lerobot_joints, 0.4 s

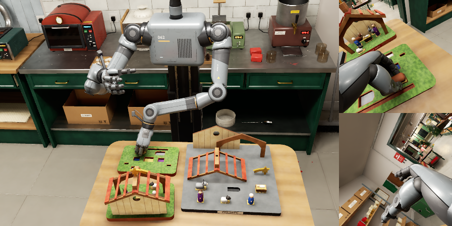R joints 27 31 0 99 -84 35 -138, 614 -105 603, 12 98 17, 98 -15 13, 96, tips 17 -13 122, 29 106 123, 6 107 125, -18 107 121. L joints 34 9 -80 83 4 -66 99, 433 -171 46, -13 -27 -95, -99 -1 14, 18, tips 17 -28 123, 25 -63 124, 6 -63 124, -14 -42 56. Torso joints 870. Base. Camera 1660 284 1251, -78 -18 -60, -17 98 -7
{"right_j1.pos": 27.1, "right_j2.pos": 30.7, "right_j3.pos": 0.1, "right_j4.pos": 99.3, "right_j5.pos": -84.5, "right_j6.pos": 35.1, "right_j7.pos": -137.5, "right_grip.pos": 100, "right_thumb_x.pos": 16.8, "right_thumb_y.pos": -12.7, "right_thumb_z.pos": 121.9, "right_index_x.pos": 29.1, "right_index_y.pos": 106.0, "right_index_z.pos": 123.5, "right_middle_x.pos": 5.6, "right_middle_y.pos": 107.0, "right_middle_z.pos": 124.6, "right_ring_x.pos": -18.0, "right_ring_y.pos": 106.8, "right_ring_z.pos": 121.1, "left_j1.pos": 34.0, "left_j2.pos": 8.7, "left_j3.pos": -80.4, "left_j4.pos": 83.5, "left_j5.pos": 3.8, "left_j6.pos": -65.6, "left_j7.pos": 99.4, "left_grip.pos": 19, "left_thumb_x.pos": 17.2, "left_thumb_y.pos": -28.5, "left_thumb_z.pos": 123.2, "left_index_x.pos": 25.0, "left_index_y.pos": -62.9, "left_index_z.pos": 124.1, "left_middle_x.pos": 5.6, "left_middle_y.pos": -63.1, "left_middle_z.pos": 124.3, "left_ring_x.pos": -13.5, "left_ring_y.pos": -42.2, "left_ring_z.pos": 56.3, "t1.pos": 869.8, "forward.pos": 0.0, "left.pos": 0.0, "turn_left.pos": 0.0}

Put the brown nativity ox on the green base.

{"right_j1.pos": 27.1, "right_j2.pos": 30.8, "right_j3.pos": 0.1, "right_j4.pos": 99.4, "right_j5.pos": -84.5, "right_j6.pos": 35.1, "right_j7.pos": -137.4, "right_grip.pos": 100, "right_thumb_x.pos": 16.8, "right_thumb_y.pos": -12.7, "right_thumb_z.pos": 121.9, "right_index_x.pos": 29.1, "right_index_y.pos": 105.9, "right_index_z.pos": 123.5, "right_middle_x.pos": 5.6, "right_middle_y.pos": 107.0, "right_middle_z.pos": 124.6, "right_ring_x.pos": -18.0, "right_ring_y.pos": 106.8, "right_ring_z.pos": 121.1, "left_j1.pos": 34.8, "left_j2.pos": 8.9, "left_j3.pos": -81.2, "left_j4.pos": 83.3, "left_j5.pos": 4.5, "left_j6.pos": -65.4, "left_j7.pos": 100.3, "left_grip.pos": 24, "left_thumb_x.pos": 17.0, "left_thumb_y.pos": -25.6, "left_thumb_z.pos": 123.5, "left_index_x.pos": 25.0, "left_index_y.pos": -66.2, "left_index_z.pos": 124.3, "left_middle_x.pos": 5.6, "left_middle_y.pos": -66.4, "left_middle_z.pos": 124.5, "left_ring_x.pos": -13.4, "left_ring_y.pos": -42.2, "left_ring_z.pos": 56.2, "t1.pos": 869.4, "forward.pos": 0.0, "left.pos": 0.0, "turn_left.pos": 0.0}
